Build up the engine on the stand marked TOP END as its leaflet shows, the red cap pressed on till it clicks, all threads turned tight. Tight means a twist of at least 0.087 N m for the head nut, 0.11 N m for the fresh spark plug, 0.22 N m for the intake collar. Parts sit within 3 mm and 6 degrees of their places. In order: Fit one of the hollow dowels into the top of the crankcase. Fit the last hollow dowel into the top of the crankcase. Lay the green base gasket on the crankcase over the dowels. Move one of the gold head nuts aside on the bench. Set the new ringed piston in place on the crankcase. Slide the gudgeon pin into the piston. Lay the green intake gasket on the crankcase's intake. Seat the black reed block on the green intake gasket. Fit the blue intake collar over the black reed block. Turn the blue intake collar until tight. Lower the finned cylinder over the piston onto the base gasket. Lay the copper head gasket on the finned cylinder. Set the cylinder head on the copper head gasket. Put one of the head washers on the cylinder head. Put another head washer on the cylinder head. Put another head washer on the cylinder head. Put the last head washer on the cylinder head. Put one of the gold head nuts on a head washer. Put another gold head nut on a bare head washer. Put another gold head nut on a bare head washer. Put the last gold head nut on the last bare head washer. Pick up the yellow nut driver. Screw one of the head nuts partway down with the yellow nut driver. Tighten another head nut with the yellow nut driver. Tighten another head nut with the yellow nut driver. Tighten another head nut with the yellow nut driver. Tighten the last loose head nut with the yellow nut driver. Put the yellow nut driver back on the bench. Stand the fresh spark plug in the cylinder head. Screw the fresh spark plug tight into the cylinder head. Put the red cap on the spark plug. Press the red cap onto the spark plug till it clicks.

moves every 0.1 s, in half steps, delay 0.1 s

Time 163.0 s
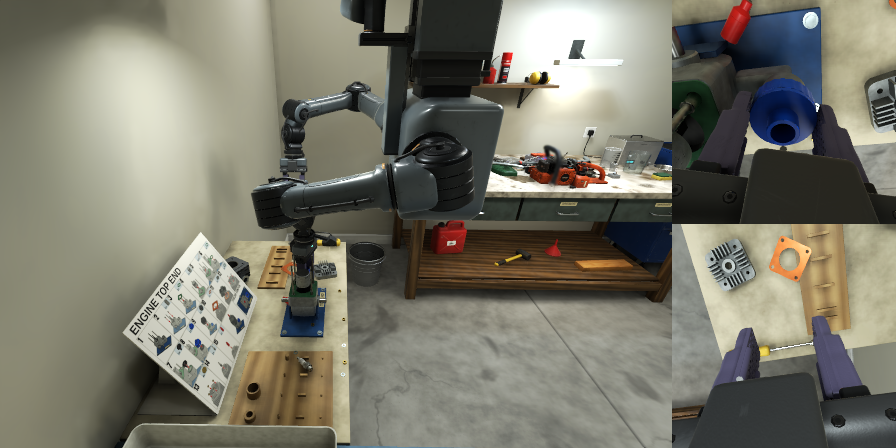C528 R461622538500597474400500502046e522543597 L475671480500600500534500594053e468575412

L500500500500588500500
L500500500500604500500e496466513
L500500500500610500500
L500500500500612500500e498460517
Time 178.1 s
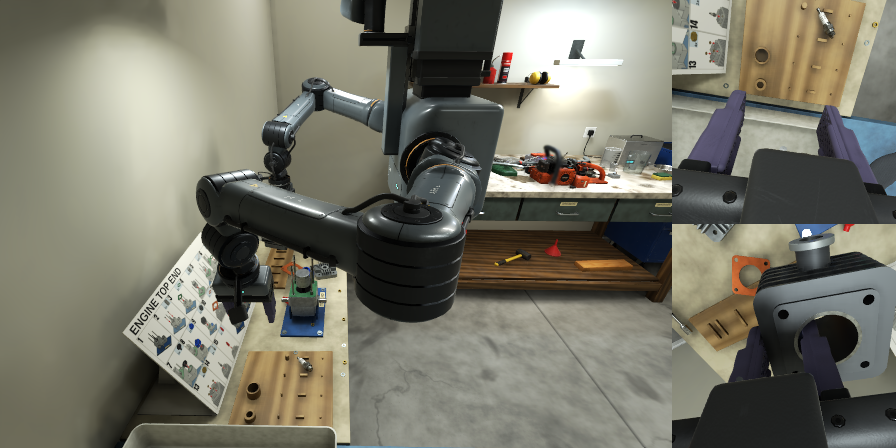C528 R457631503500600501470501405029e483534565 L458622377501597526600499498062e516546316

R577426480499486499500e530432501
R571434466499484499500e520442488
R555460436499482499500e489462456
R532488412499482499500e461480425
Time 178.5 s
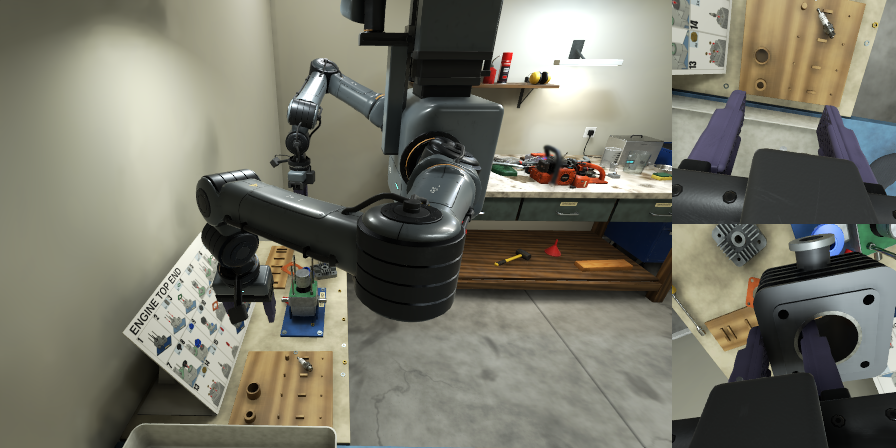C528 R473615498500600501481501402029e489521565 L458622377501597526600499498062e516546316

R509512398497484500500e447496405
R492528401497486500500e448512401
R487532413497488500500e458518413
R486526425497492500500e470518427
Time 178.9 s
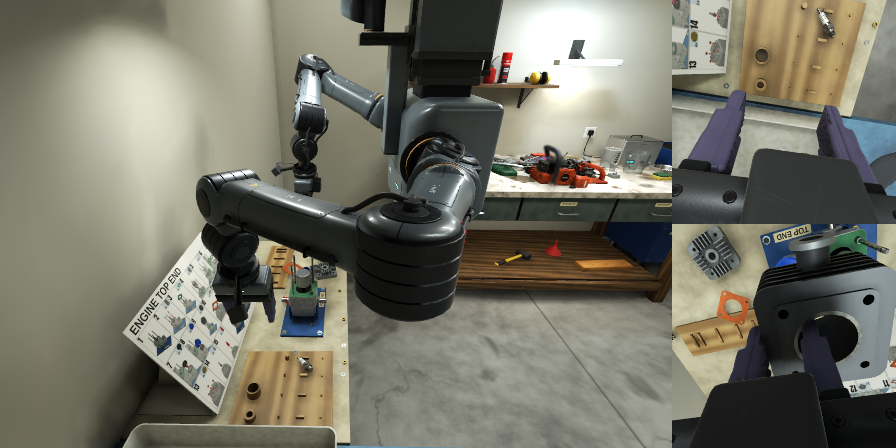C528 R477618479500600501493501400029e478519545 L458622377501597526600499498062e516546316

R489516448497494500500e482514452
R494510466e489510471
R497502483497498500500e497504489
hold
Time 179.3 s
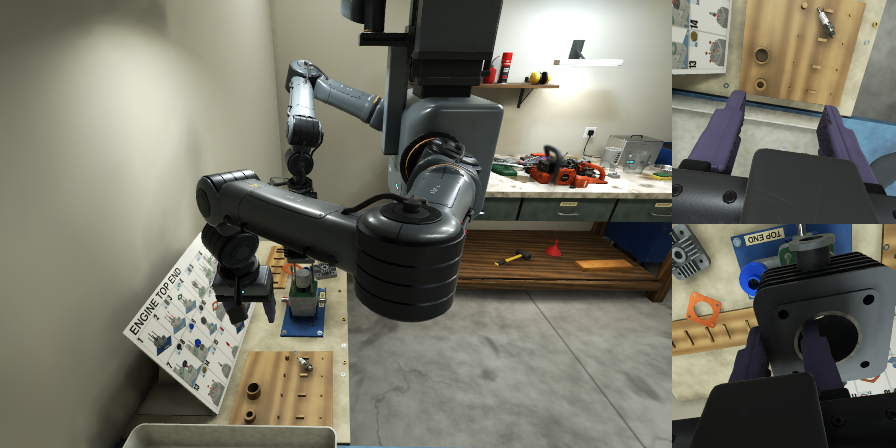C528 R475623466500600501498501400029e473523533 L458622377501597526600499498062e516546316

hold
hold
R499504499496500499500
R499512499
